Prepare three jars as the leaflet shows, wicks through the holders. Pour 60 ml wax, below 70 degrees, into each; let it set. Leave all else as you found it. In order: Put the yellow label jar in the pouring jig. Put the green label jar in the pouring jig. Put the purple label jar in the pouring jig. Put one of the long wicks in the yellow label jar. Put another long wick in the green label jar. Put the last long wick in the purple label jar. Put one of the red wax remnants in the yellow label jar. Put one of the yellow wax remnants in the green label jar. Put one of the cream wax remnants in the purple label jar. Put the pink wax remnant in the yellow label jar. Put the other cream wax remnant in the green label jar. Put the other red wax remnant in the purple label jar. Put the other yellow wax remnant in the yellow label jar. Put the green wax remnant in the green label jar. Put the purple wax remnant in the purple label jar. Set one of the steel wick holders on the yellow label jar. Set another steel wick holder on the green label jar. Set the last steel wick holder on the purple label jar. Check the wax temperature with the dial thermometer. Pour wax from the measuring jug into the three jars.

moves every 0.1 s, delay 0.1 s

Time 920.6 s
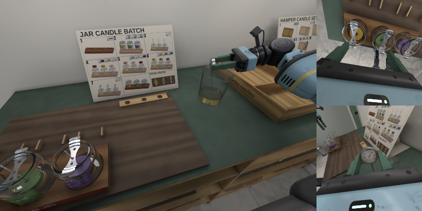C543 R554557372403525509509500600047e620559293 L409555275500600500596500527108e364529218 E484542

hold
hold
hold
hold
hold
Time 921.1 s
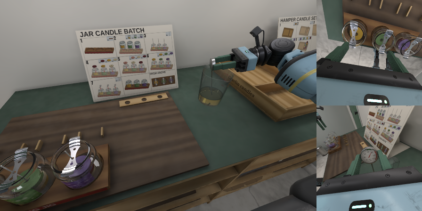C543 R554557372403525509509500600047e620559293 L409555275500600500596500527108e364529218 E484542

hold
hold
hold
hold
hold
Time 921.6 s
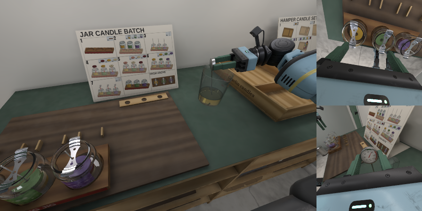C543 R554557372403525509509500600047e620559293 L409555275500600500596500527108e364529218 E484542

hold
hold
hold
hold
hold
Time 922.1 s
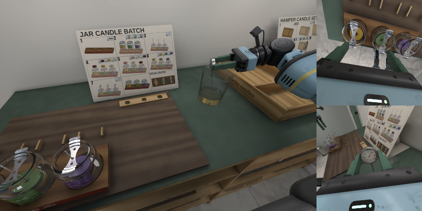C543 R554557372403525509509500600047e620559293 L409555275500600500596500527108e364529218 E484542

hold
hold
hold
hold
hold
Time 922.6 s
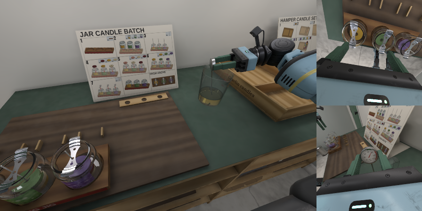C543 R554557372403525509509500600047e620559293 L409555275500600500596500527108e364529218 E484542

hold
hold
hold
hold
hold
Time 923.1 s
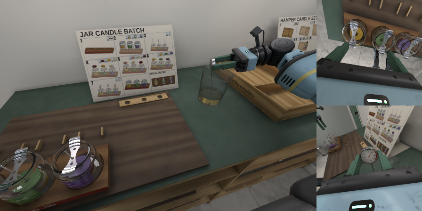C543 R554557372403525509509500600047e620559293 L409555275500600500596500527108e364529218 E484542

hold
hold
hold
hold
hold
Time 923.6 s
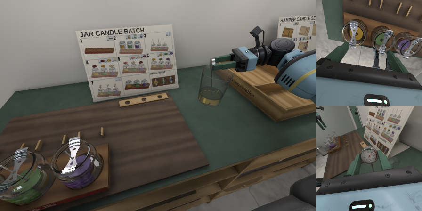C543 R554557372403525509509500600047e620559293 L409555275500600500596500527108e364529218 E484542

hold
hold
hold
hold
hold
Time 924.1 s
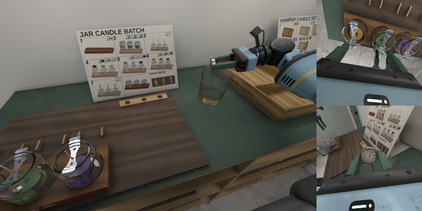C543 R554557372403525509509500600047e620559293 L409555275500600500596500527108e364529218 E484542

hold
hold
hold
hold
hold
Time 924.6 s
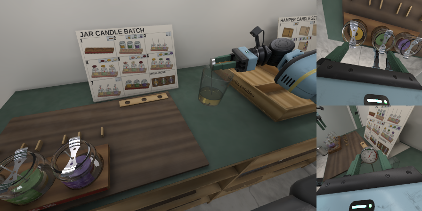C543 R554557372403525509509500600047e620559293 L409555275500600500596500527108e364529218 E484542

hold
hold
hold
hold
hold
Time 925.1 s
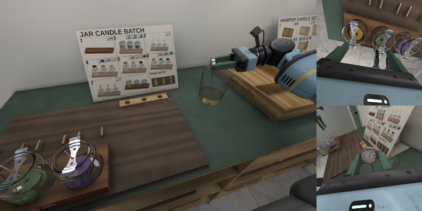C543 R554557372403525509509500600047e620559293 L409555275500600500596500527108e364529218 E484542

hold
hold
hold
hold
hold
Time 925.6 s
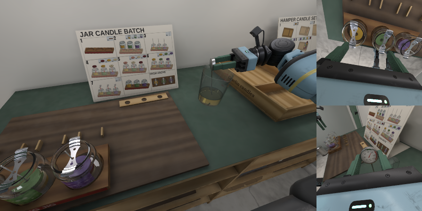C543 R554557372403525509509500600047e620559293 L409555275500600500596500527108e364529218 E484542

hold
hold
hold
hold
hold
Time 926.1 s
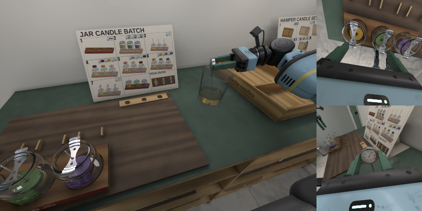C543 R554557372403525509509500600047e620559293 L409555275500600500596500527108e364529218 E484542

hold
hold
hold
hold
hold
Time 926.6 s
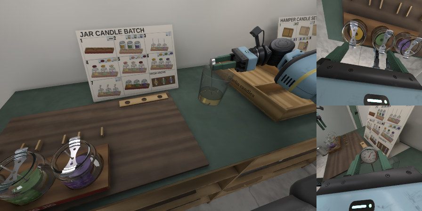C543 R554557372403525509509500600047e620559293 L409555275500600500596500527108e364529218 E484542

hold
hold
hold
hold
hold
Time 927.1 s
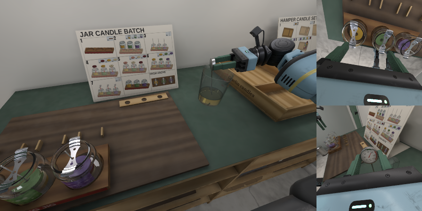C543 R554557372403525509509500600047e620559293 L409555275500600500596500527108e364529218 E484542

hold
hold
hold
hold
hold
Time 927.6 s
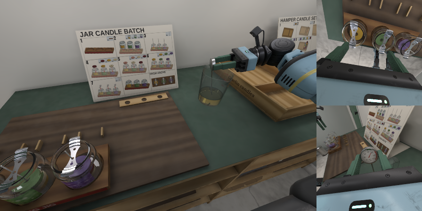C543 R554557372403525509509500600047e620559293 L409555275500600500596500527108e364529218 E484542

hold
hold
hold
hold
hold
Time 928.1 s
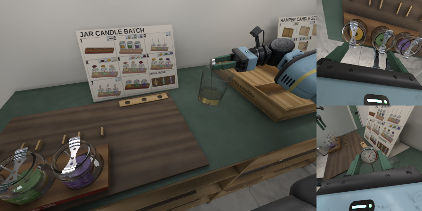C543 R554557372403525509509500600047e620559293 L409555275500600500596500527108e364529218 E484542

hold
hold
hold
hold
hold
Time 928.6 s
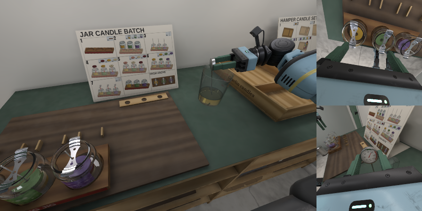C543 R554557372403525509509500600047e620559293 L409555275500600500596500527108e364529218 E484542

hold
hold
hold
hold
hold
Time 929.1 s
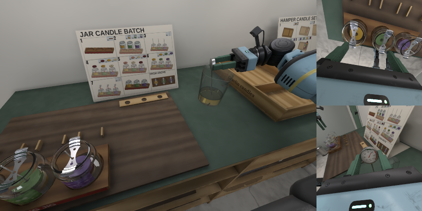C543 R554557372403525509509500600047e620559293 L409555275500600500596500527108e364529218 E484542

hold
hold
hold
hold
hold
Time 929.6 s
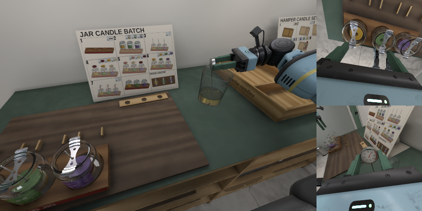C543 R554557372403525509509500600047e620559293 L409555275500600500596500527108e364529218 E484542

hold
hold
hold
hold
hold
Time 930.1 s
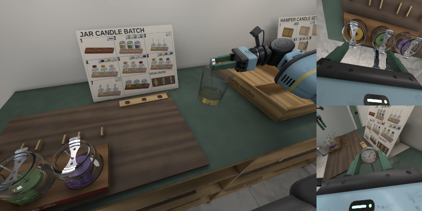C543 R554557372403525509509500600047e620559293 L409555275500600500596500527108e364529218 E484542

hold
hold
hold
hold
hold
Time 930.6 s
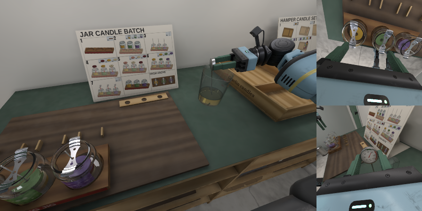C543 R554557372403525509509500600047e620559293 L409555275500600500596500527108e364529218 E484542

hold
hold
hold
hold
hold
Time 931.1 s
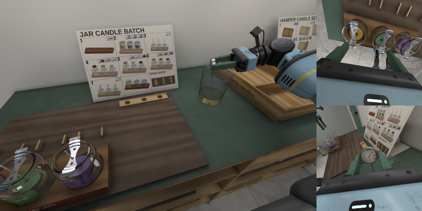C543 R554557372403525509509500600047e620559293 L409555275500600500596500527108e364529218 E484542

hold
hold
hold
hold
hold
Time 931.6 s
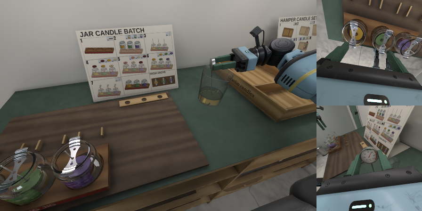C543 R554557372403525509509500600047e620559293 L409555275500600500596500527108e364529218 E484542

hold
hold
hold
hold
hold
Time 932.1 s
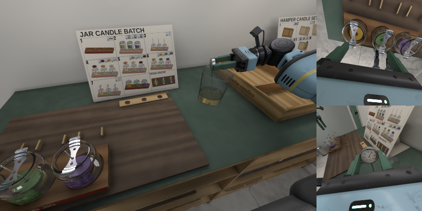C543 R554557372403525509509500600047e620559293 L409555275500600500596500527108e364529218 E484542

hold
hold
hold
hold
hold
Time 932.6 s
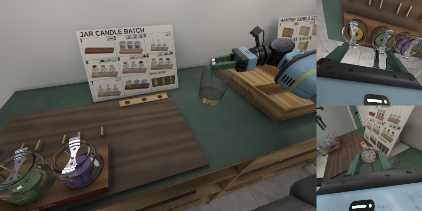C543 R554557372403525509509500600047e620559293 L409555275500600500596500527108e364529218 E484542

hold
hold
hold
hold
hold
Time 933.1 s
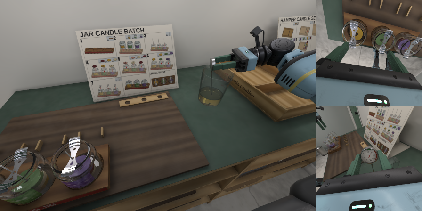C543 R554557372403525509509500600047e620559293 L409555275500600500596500527108e364529218 E484542

hold
hold
hold
hold
hold
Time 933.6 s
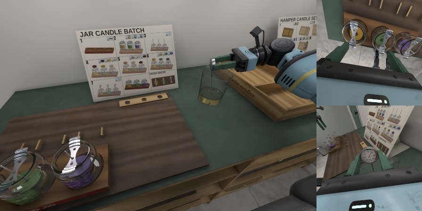C543 R554557372403525509509500600047e620559293 L409555275500600500596500527108e364529218 E484542

hold
hold
hold
hold
hold
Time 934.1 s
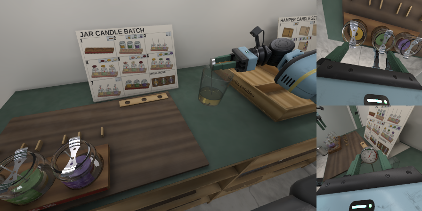C543 R554557372403525509509500600047e620559293 L409555275500600500596500527108e364529218 E484542

hold
hold
hold
hold
hold
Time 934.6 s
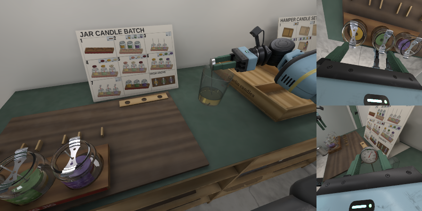C543 R554557372403525509509500600047e620559293 L409555275500600500596500527108e364529218 E484542

hold
hold
hold
hold
hold
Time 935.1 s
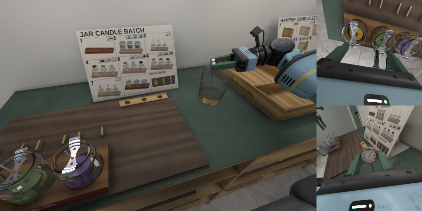C543 R554557372403525509509500600047e620559293 L409555275500600500596500527108e364529218 E484542

hold
hold
hold
hold
hold
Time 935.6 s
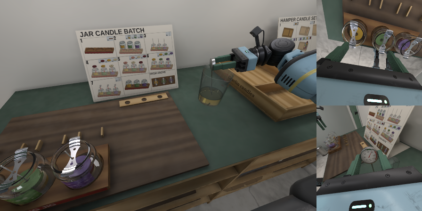C543 R554557372403525509509500600047e620559293 L409555275500600500596500527108e364529218 E484542

hold
hold
hold
hold
hold
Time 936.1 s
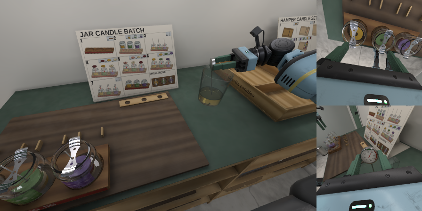C543 R554557372403525509509500600047e620559293 L409555275500600500596500527108e364529218 E484542

hold
hold
hold
hold
hold
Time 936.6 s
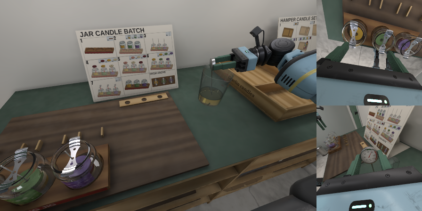C543 R554557372403525509509500600047e620559293 L409555275500600500596500527108e364529218 E484542

hold
hold
hold
hold
hold
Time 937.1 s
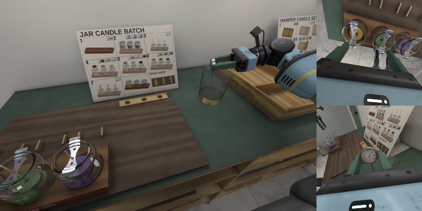C543 R554557372403525509509500600047e620559293 L409555275500600500596500527108e364529218 E484542

hold
hold
hold
hold
hold
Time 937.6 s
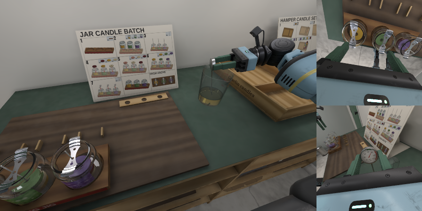C543 R554557372403525509509500600047e620559293 L409555275500600500596500527108e364529218 E484542

hold
hold
hold
hold
hold
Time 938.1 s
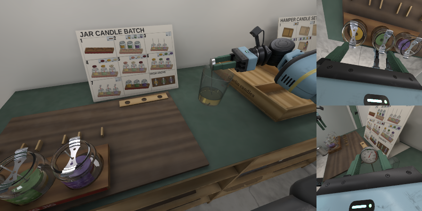C543 R554557372403525509509500600047e620559293 L409555275500600500596500527108e364529218 E484542

hold
hold
hold
hold
hold
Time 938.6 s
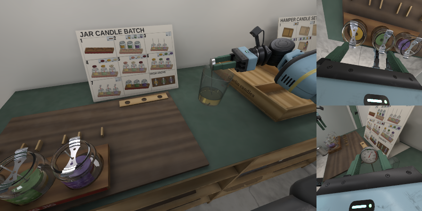C543 R554557372403525509509500600047e620559293 L409555275500600500596500527108e364529218 E484542

hold
hold
hold
hold
hold
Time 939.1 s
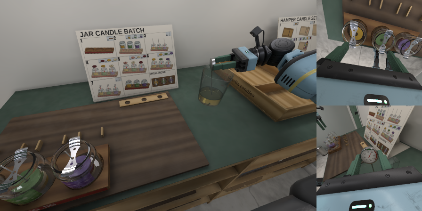C543 R554557372403525509509500600047e620559293 L409555275500600500596500527108e364529218 E484542

hold
hold
hold
hold
hold
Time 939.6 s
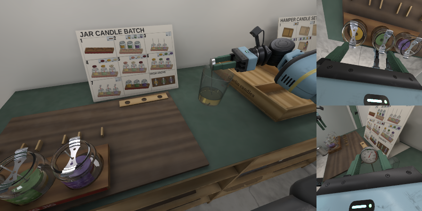C543 R554557372403525509509500600047e620559293 L409555275500600500596500527108e364529218 E484542

hold
hold
hold
hold
hold
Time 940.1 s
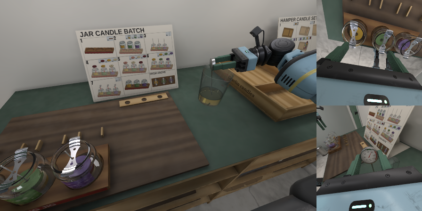C543 R554557372403525509509500600047e620559293 L409555275500600500596500527108e364529218 E484542

hold
hold
hold
hold
hold
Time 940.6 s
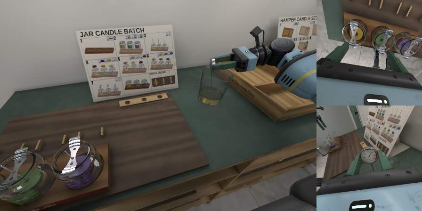C543 R554557372403525509509500600047e620559293 L409555275500600500596500527108e364529218 E484542

hold
hold
hold
hold
hold
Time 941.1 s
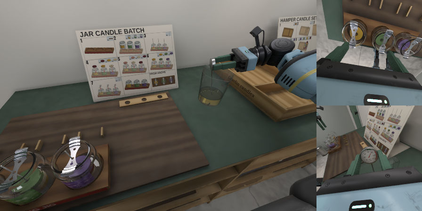C543 R554557372403525509509500600047e620559293 L409555275500600500596500527108e364529218 E484542

hold
hold
hold
hold
hold
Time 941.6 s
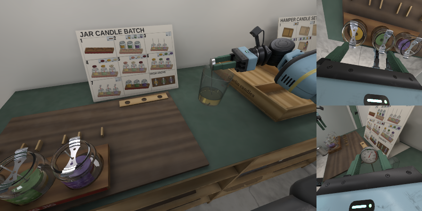C543 R554557372403525509509500600047e620559293 L409555275500600500596500527108e364529218 E484542

hold
hold
hold
hold
hold
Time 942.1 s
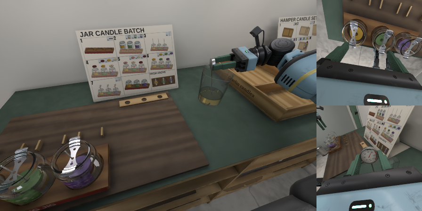C543 R554557372403525509509500600047e620559293 L409555275500600500596500527108e364529218 E484542

hold
hold
hold
hold
hold
